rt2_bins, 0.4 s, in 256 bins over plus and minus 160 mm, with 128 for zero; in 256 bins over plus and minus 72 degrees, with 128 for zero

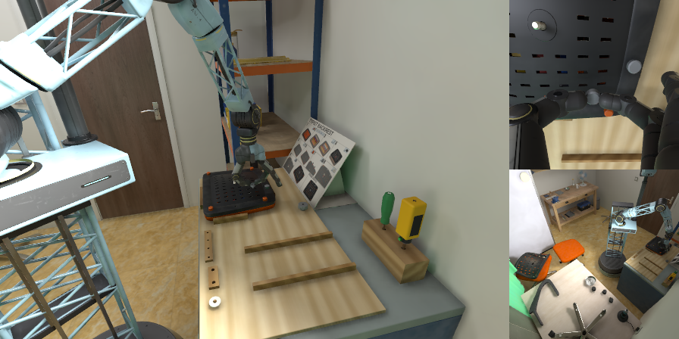R 194 664 99, 2 3 -100, 63 78 4, 14, tips 0 -21 158, 30 100 174, 0 16 160, -30 100 174. Base. Camera 798 -8 588, -60 68 -43, 77 64 -5

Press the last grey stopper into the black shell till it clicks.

0 95 199 134 128 128 128 255 128 128 128 128 127 128 128 128 128 128 128 128 128 128 128
